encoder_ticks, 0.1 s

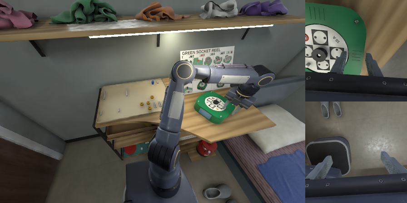R joints -12 -5 -24 110 -23 72 -5, 329 -348 842, 0 0 -100, 0 -100 0, 110. L joints 47 31 63 79 -47 90 41, 485 344 853, 1 0 -100, 44 -90 0, 43. Torso joints 296. Base. Head 78 47. Camera -12 78 1309, 14 67 -73, 98 -20 0
1907,1992,1775,3294,1790,2869,1991,110,2584,2406,2760,2947,1512,3075,2512,43,296,0,0,2048,2941,2583

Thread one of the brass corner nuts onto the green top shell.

1907,1991,1775,3295,1789,2869,1991,110,2607,2376,2768,2950,1534,3084,2509,38,296,0,0,2048,2940,2583
